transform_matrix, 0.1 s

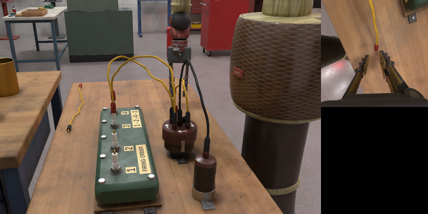R 348 -193 79, 6 14 -99, 88 -47 -2, 34. Base. Camera 803 908 512, -30 -87 -39, -95 32 0
matrix: 0.464 0.884 0.055 0.348 0.873 -0.467 0.141 -0.193 0.151 -0.017 -0.988 0.079; gripper: 0.034
base: 0.000 0.000 0.000

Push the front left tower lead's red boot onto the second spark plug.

matrix: 0.478 0.876 0.066 0.350 0.865 -0.482 0.138 -0.192 0.153 -0.009 -0.988 0.075
